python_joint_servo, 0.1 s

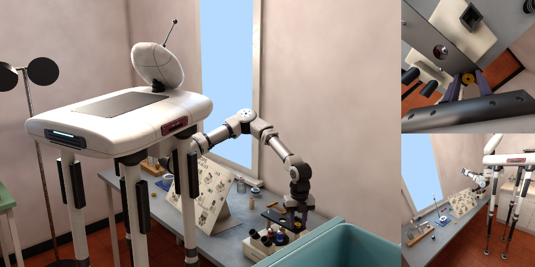R joints 24 109 106 103 75 71 -160, 384 -481 165, 0 0 -100, 62 -79 0, 35. Torso joints 671. Base. Camera -938 -944 1026, 78 53 -33, 56 -83 -3
arm.servo_j([0.425, 1.896, 1.850, 1.804, 1.303, 1.236, -2.800])
arm.gripper.move(0.035)
torso.move(0.671)
base.move(0.000, 0.000, 0.000)

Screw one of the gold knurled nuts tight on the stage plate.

arm.servo_j([0.425, 1.896, 1.850, 1.805, 1.303, 1.236, -2.801])
arm.gripper.move(0.023)
